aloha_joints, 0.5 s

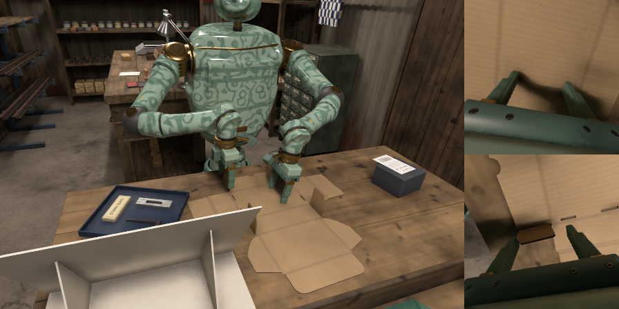R joints 64 39 -67 112 108 -123 18, 440 -166 51, 0 1 -100, 100 0 0, 81. L joints 78 9 -85 71 102 -91 -3, 529 -17 17, 0 -18 -98, -100 2 0, 76. Torso joints 288. Base. Camera 1201 -439 583, -82 31 -48, 35 94 2
[1.368, 0.149, -1.480, 1.232, 1.773, -1.584, -0.058, 0.69, 1.117, 0.677, -1.161, 1.949, 1.877, -2.142, 0.307, 0.74, 0.288, 0.000, 0.000, 0.000]

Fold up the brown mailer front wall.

[1.355, 0.148, -1.482, 1.225, 1.755, -1.567, -0.069, 0.69, 1.231, 0.596, -1.134, 1.738, 1.961, -2.193, 0.213, 0.73, 0.287, 0.000, 0.000, 0.000]
